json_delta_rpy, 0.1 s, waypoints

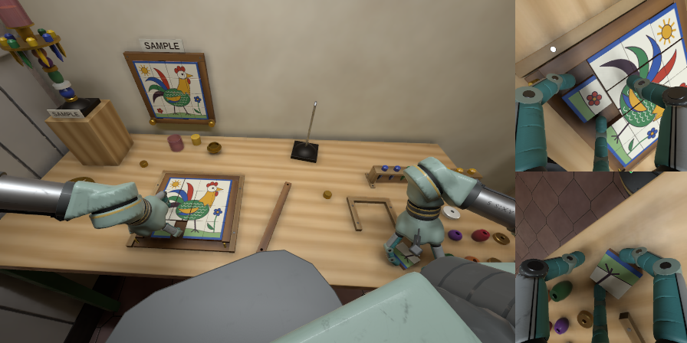R 140 -472 22, -40 -2 -91, 91 5 -40, 55, tips 0 -33 145, 33 16 146, -34 17 146. L 476 112 38, 37 -9 -92, 84 -39 38, 77, tips 0 46 146, 41 -23 146, -41 -24 147. Base. Head -21 47. Camera 98 -30 570, 63 -24 -73, -36 -93 0

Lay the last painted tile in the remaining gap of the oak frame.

{"right": {"position": {"x": 35.9, "y": 37.6, "z": 50.0}, "rotation": {"roll": -0.1, "pitch": -0.5, "yaw": 9.0}, "grip": 0.25, "thumb": {"thumb_x": 0.0, "thumb_y": 5.5, "thumb_z": -1.4}, "index": {"index_x": -14.3, "index_y": -5.7, "index_z": -3.5}, "middle": {"middle_x": 14.1, "middle_y": -5.7, "middle_z": -4.0}}, "left": {"position": {"x": 7.2, "y": 18.7, "z": 2.0}, "rotation": {"roll": 3.0, "pitch": -1.4, "yaw": 0.0}, "thumb": {"thumb_x": 0.0, "thumb_y": 0.5, "thumb_z": 0.0}, "index": {"index_x": 0.8, "index_y": -0.9, "index_z": -0.1}, "middle": {"middle_x": 0.3, "middle_y": 0.6, "middle_z": 0.0}}, "head": {"pan": 0.4, "tilt": 0.0}}
